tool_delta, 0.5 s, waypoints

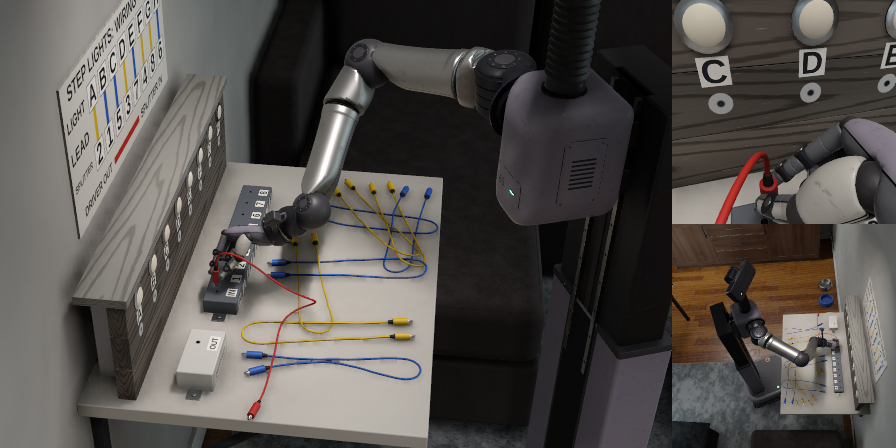R -193 1142 1511, -50 65 -57, -75 0 66, 1, tips 11 30 105, 13 50 107, 5 37 55, -9 35 49. Base. Camera 1213, 1 57 82, 100 -2 0

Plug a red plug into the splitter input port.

R496499503500503501499t502510497i502489497m500500500r500500501 B500500500
